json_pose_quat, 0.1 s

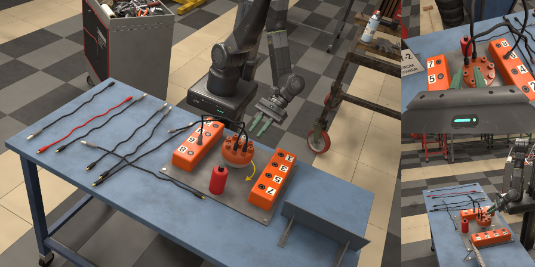R 440 298 185, 72 -20 -66, -25 -97 3, 25. Base. Camera 1569 528 1028, -73 -29 -62, -46 88 14
{"arm": {"position": [0.440, 0.298, 0.185], "rotation": [0.063, 0.904, -0.108, 0.408], "gripper": 0.025}, "base": [0.000, 0.000, 0.000]}

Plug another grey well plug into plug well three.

{"arm": {"position": [0.415, 0.279, 0.212], "rotation": [0.099, 0.927, -0.029, 0.360], "gripper": 0.046}}
